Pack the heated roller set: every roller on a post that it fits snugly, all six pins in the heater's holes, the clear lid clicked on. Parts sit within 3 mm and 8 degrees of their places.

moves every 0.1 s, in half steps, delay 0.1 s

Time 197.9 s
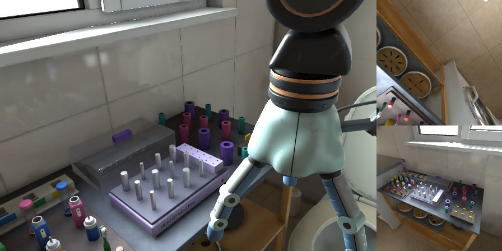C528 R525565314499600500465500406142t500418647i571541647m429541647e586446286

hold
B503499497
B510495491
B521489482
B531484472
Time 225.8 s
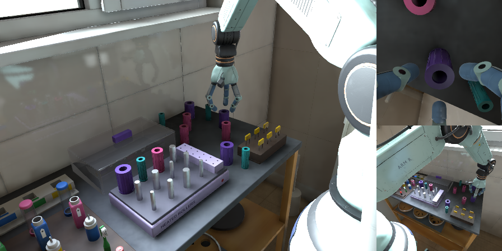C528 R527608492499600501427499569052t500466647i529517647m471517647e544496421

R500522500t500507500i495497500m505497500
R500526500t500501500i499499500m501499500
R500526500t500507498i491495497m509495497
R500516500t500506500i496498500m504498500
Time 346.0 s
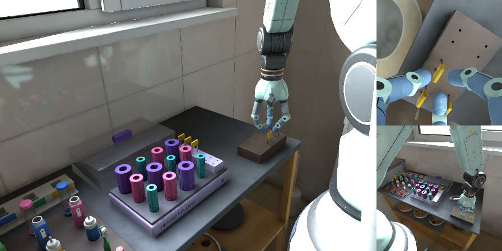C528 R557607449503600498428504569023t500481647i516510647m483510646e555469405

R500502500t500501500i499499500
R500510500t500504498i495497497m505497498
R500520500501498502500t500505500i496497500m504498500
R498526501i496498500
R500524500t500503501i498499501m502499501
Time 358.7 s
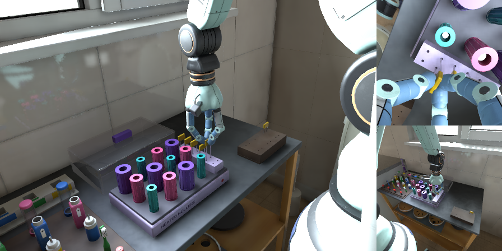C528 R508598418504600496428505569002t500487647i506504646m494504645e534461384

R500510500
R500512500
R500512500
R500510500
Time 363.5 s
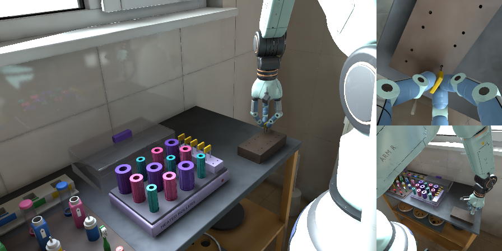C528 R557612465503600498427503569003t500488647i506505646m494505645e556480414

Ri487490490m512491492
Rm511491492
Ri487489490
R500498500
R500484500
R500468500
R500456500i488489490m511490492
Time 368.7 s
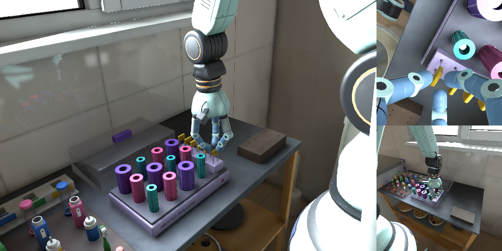C528 R511597414505600497429506570016t500483647i513508646m486508646e535460382

R435468528t500486500i513507501m487508501
R416492536501500502500t500487500m488507500
R408502540
R407504538501498504500
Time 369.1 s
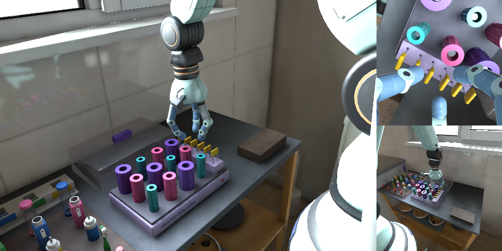C528 R494593422505600498429505570043t500470647i525514647m475514647e529463383

R410502539
R408502540503500503500
R408502540503500503500
R407502538503498503500
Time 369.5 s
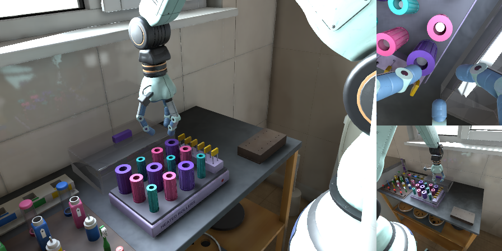C528 R473594430503600499428503569045t500469647i526515647m474515646e519472387

R410502539502498506500
R408504540
R414504537503500503500
R420506535503500503500
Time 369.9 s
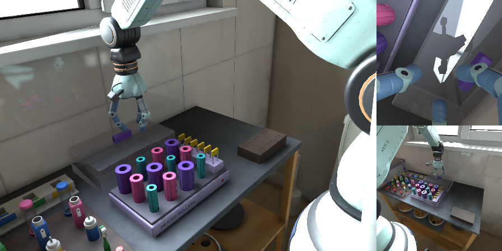C528 R454594438501600500427501569045t500469647i526515647m474515646e510485392

R448516522
R475524510
R493518504
hold
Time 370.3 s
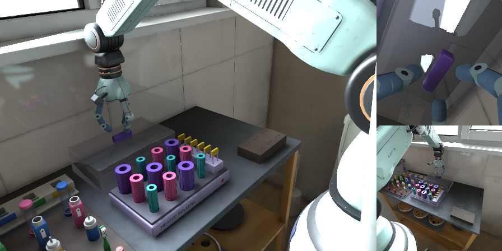C528 R446598441500600500427500569045t500469647i526515647m474515646e505493394

hold
hold
R500510500t500501500i498499499
R500522500t500505498i492496497m506497498
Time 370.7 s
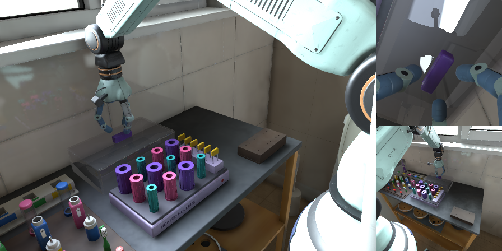C528 R446599441500600500427499569045t500469647i526515647m474515646e505493394

R500528500t500505500i495497500m504498500
R500526500t500511500i491495500m509495500
R500516500t500510501i492495501m508495501
Rt500511500i502501500m509495500
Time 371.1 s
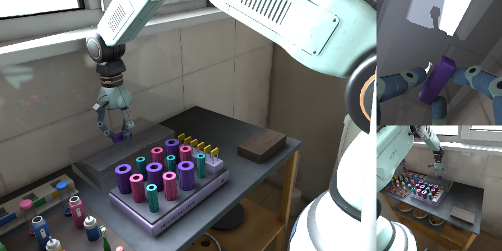C528 R446604441500600500427499569027t500479647i518511647m481511647e504496395

Rt500502499i498498499
Rt500511494i486491492m512492493
Rt500519489i473483483m522485484
Rt500524485i471481478m526483479
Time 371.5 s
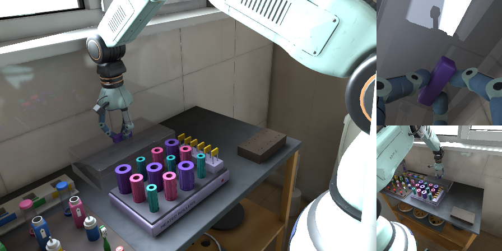C528 R446604441500600500427500569017t500481646i511510644m488510644e504496395

Rt500524485i479483483m520483483
Rt500526485i485482487m514483488
R500496500t500525486i486481487
R500480500i486480487m513482488
R500460500
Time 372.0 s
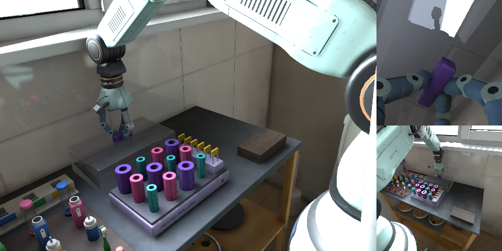C528 R446604441500600500427500569011t500481646i506509642m493509642e505495394

R505430496i487480487m512481488
R512406490
R524400475t500526485i488479487m511481488
R536406462
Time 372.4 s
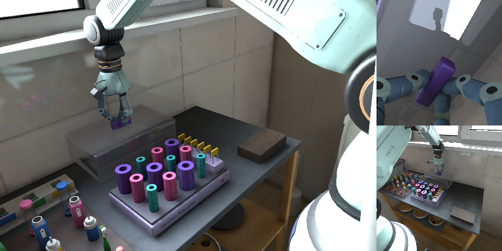C528 R448588440499600501427499569011t500481646i506509642m493508642e510483390

R550422448499500498500i490479488m510481489
R563440438497500497500
R571458428
R575472425497500497500t500527484i491478489m509481490
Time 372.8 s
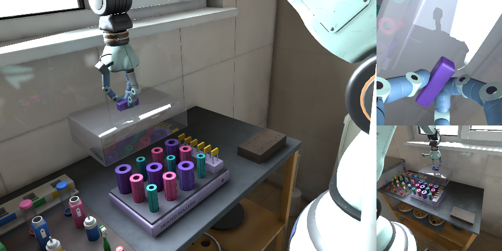C528 R460572428500600500427500569011t500480646i506508642m493508642e522465379

R575480422497500497500
R575486425497500497500t500528484i493478489m507481490
R571502428496500495500
R561518436t500528483i494478489m506481490
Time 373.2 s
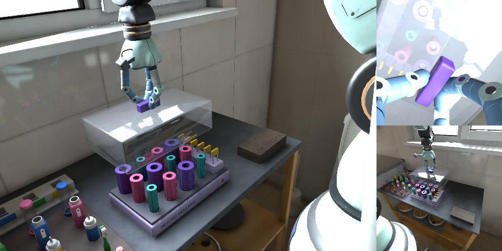C528 R476569412501600499427501569011t500480646i506508643m493508643e533454369

R538530461
R514532486t500529483i495477490m505480491
R502522499
R500510500
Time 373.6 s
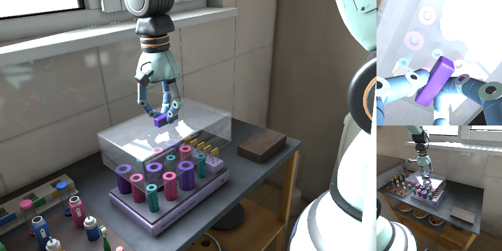C528 R483575404502600498427503569011t500480646i506507643m492507643e534454368

hold
Ri495478490m504480491
hold
hold
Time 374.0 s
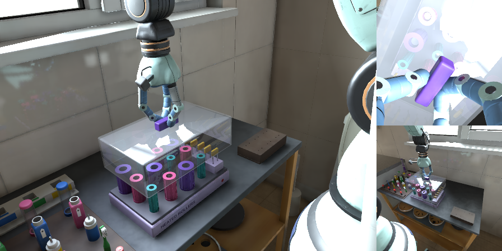C528 R483576404502600498427503569011t500480646i506507643m492507643e534454368

R498508501500498503500
R497520503500496503500
R497538503501496502500
R498552501
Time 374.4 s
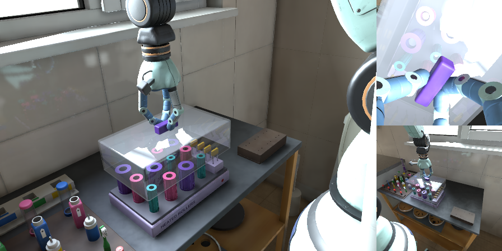C528 R482580405501600498426502567011t500480646i506507643m492507643e532456370

R500558500t500530482m504480492
R500554500
R502542499
R502528499
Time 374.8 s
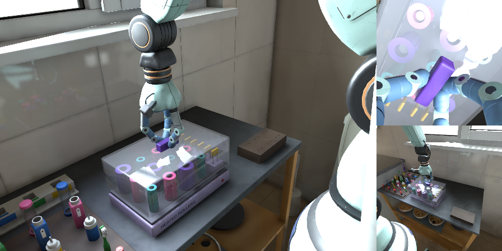C528 R482592405501600498426502567011t500480646i506508643m492507643e526461375

R500518500
R500514500
Rt500530481i496478491
R500500500
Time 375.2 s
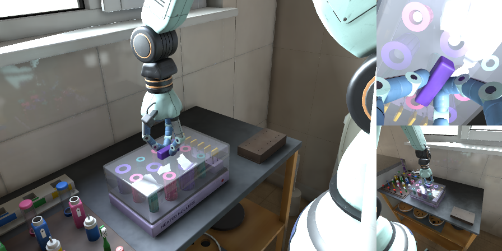C528 R482595405501600499426502567011t500480646i506507643m492507643e524462376

R500500500
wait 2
R500506500
R500512500
R500520500
R500526500
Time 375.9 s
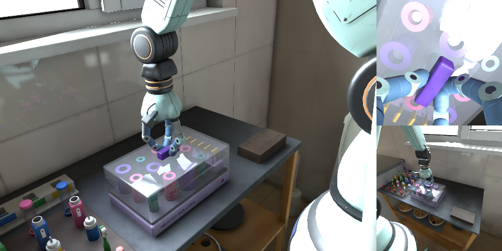C528 R482596405501600499426501567011t500479646i506507643m492507643e523463376

R500530500t500527486i481485483m519487484
R502534499
R500534500
Ri483484485
